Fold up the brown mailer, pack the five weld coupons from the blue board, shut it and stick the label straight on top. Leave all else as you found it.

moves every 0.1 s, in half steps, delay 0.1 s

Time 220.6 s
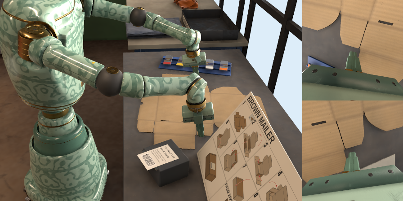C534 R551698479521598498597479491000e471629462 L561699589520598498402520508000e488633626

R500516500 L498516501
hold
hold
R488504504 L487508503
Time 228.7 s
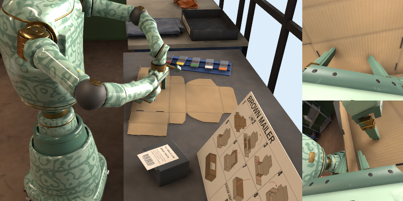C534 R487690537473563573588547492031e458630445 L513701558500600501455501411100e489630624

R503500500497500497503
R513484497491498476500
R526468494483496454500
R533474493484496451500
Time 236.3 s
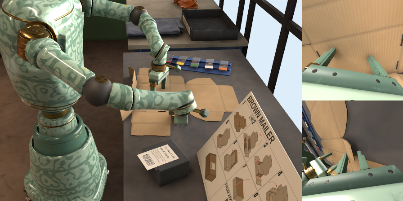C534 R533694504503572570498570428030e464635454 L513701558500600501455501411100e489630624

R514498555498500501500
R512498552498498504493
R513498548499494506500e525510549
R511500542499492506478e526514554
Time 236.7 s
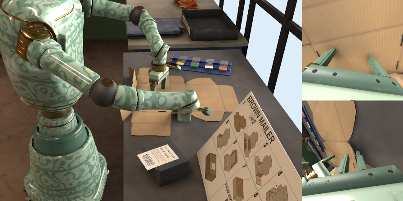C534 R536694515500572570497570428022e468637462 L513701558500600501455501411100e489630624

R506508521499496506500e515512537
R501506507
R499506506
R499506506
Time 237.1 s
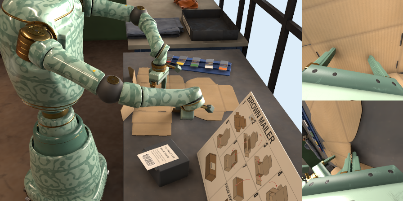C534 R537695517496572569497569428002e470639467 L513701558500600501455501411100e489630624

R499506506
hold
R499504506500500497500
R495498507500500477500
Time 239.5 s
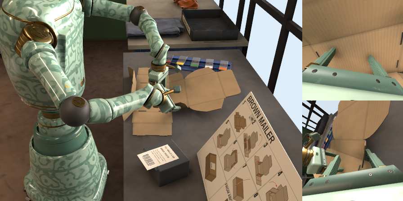C534 R528685523545554572547554430077e446641439 L513701558500600501455501411100e489630624

R543504493531494557500
R556514493532506552500
R546516509525508537503
R529514526513506523500
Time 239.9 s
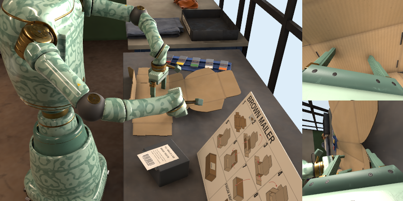C534 R537687522522549584522581447081e456645451 L513701558500600501455501411100e489630624

R513508538
R502502537503500495490
R491496518510492471500
R483490501516482453480e467550501
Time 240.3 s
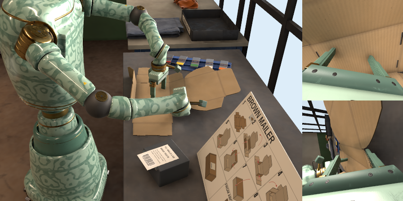C534 R539688528521546586520584450071e460647458 L513701558500600501455501411100e489630624

R479488496520470448500e474556521
R479484496516462451482e494546543
R481486495509458451500e514528555
R480488498502456452483e528508557
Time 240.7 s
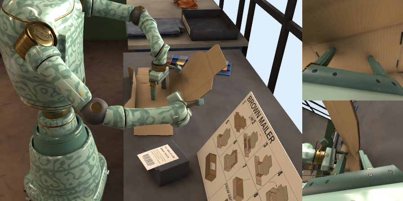C534 R535686526514529595559575469041e456657461 L513701558500600501455501411100e489630624

R482492497496456451500e533490543
R482494500491458451488e530480524
R482492500487464449500
R482492500485470453487
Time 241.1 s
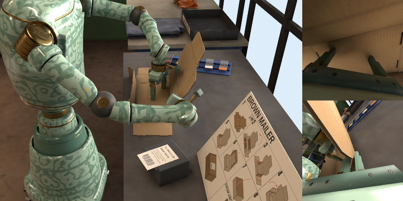C534 R531685526494533594590542491013e462656470 L513701558500600501455501411100e489630624

R489494499491484474500
hold
hold
R496500501496496501500
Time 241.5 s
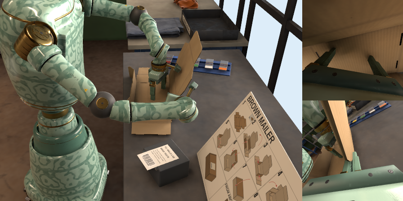C534 R529684525493535593595531495003e461656469 L513701558500600500454500411100e489630624

hold
hold
R498500501 L501484530499510498484
R501502502 L501458558496522495461
L503448577488536489500
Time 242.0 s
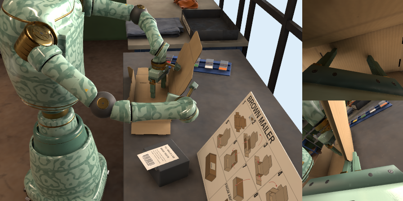C534 R530684525492535593595532496003e462655470 L513697564501600499448499415062e488628631

R499500498 L503458586482548481476
L504468590477556475500
L506474590476560473482
L518480589479560471500
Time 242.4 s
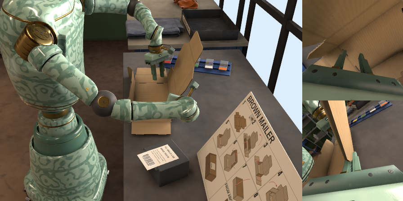C534 R530684525491536593595532496003e462655470 L514689582514597480419499441020e478629659

L529486587483558467490
L543496581490556462500
L556504578492554458491
L563510575495552455500
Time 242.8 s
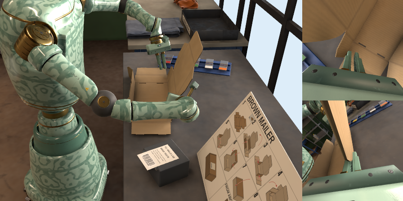C534 R530684525492536593595532496003e462655470 L521688598525590465405516474000e466630673

L563514565496546457500
L553528534498532468500
L538540503498518481500
L513530474498506491500e513516484
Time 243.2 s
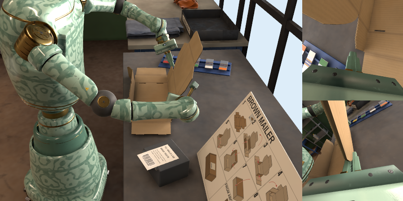C534 R530684525492536593595532496003e462655470 L534694608535581454409541502000e459635677

L488510463497498497500
L463492463487488497500
L444482469478480495500
L432476457469474497500
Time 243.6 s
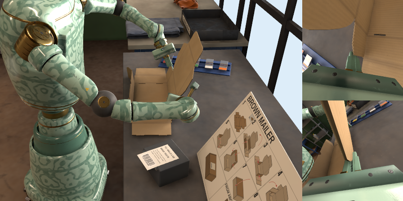C534 R530684524491536593595532497003e462655470 L529694603540578451410543495000e458636678

L432476439466472499500
L444482427477478500500
L461486421496486501500
L484494417517494499500
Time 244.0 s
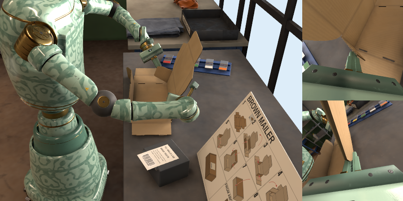C534 R530684525491536593595532497003e463655470 L516690588551568447414542472000e453642679

L504498419533498499500
L525498433538500503500
L541496449538502505500
L550496460535504508500
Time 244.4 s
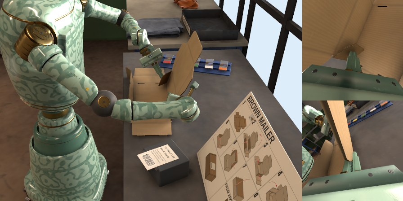C534 R530684525491536593595532497003e463655470 L520689575550578464414547481000e465647665

L539494468530506509510
L481488492519506513508
L421484517504506517513
L393478540500506526500
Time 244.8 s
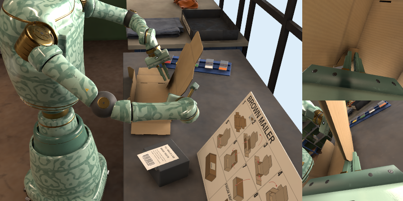C534 R530684525492535593595532496003e462655470 L518687572540588476409540492007e475643654

L397468550504508533540
L409458556511510542527
L416452561518510547514
L406458556521510548500
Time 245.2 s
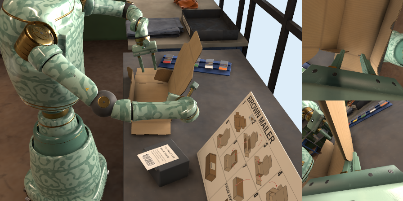C534 R530684525492536593595532496003e462655470 L500680582518596478402518498060e473636662

L391472547519508546511
L385482539517506546500
L383488536515504544507
L387502535514504543500
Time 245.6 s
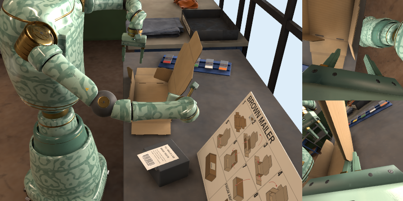C534 R530684525492536593595532496003e462655470 L475675591482598492402482504080e473624667

L400518532513504538500
L436540523
L483556514503500500500
L527552514500498482500
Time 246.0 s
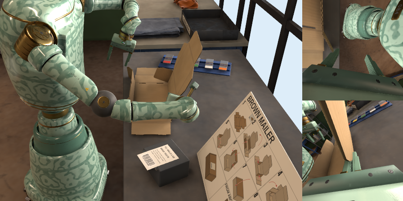C534 R530684525492536593595532496003e462655470 L462681596466594497406466504080e471626669

L558534517498498468500
L574514509493498469500
L579500493490498475500
L573496469485498479500
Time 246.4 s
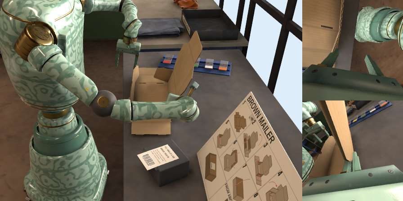C534 R530684525492536593595532496003e462655470 L477687598487599493401487504079e467630672

L560494446483498483500
L537496431485498484500
L514498422489498486500
L488502422
